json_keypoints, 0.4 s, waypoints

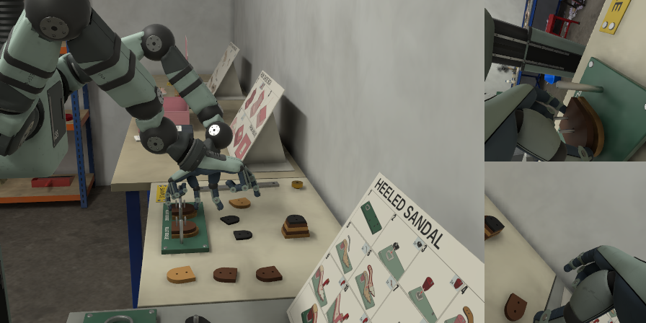R 508 -232 164, 32 -1 -95, 95 -1 32, 43, tips 13 1 104, 12 78 105, 5 36 62, -8 34 55. L 401 49 34, -1 -36 -93, 100 2 -1, 36, tips 11 -5 104, 13 -70 105, 5 -38 52, -8 -36 47. Base. Camera 392 -1196 553, 12 94 -31, 99 -13 1
{"right": {"points": [469.5, -231.0, 277.2, 478.2, -232.0, 153.4, 538.3, -232.4, 173.9], "thumb": [12.8, 1.0, 104.2], "index": [12.2, 77.7, 105.2], "middle": [5.3, 36.5, 62.0], "ring": [-8.2, 33.8, 55.2]}, "left": {"points": [401.6, 92.3, 146.4, 429.0, 49.5, 34.1, 372.6, 48.6, 34.8], "thumb": [10.9, -5.0, 104.2], "index": [12.6, -69.6, 105.2], "middle": [5.1, -38.3, 52.4], "ring": [-8.3, -35.9, 46.6]}, "base": [0.0, 0.0, 0.000]}

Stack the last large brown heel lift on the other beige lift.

{"right": {"points": [469.3, -230.4, 277.5, 478.0, -231.4, 153.6, 538.2, -231.7, 174.2], "thumb": [12.8, 0.4, 104.3], "index": [12.2, 78.5, 105.2], "middle": [5.3, 36.5, 62.1], "ring": [-8.2, 33.8, 55.3]}, "left": {"points": [402.5, 92.5, 145.1, 430.1, 49.7, 32.5, 371.6, 48.5, 33.9], "thumb": [10.5, -3.8, 104.2], "index": [12.5, -70.7, 105.2], "middle": [5.1, -38.4, 52.3], "ring": [-8.2, -35.0, 47.3]}, "base": [0.3, 0.6, 0.000]}
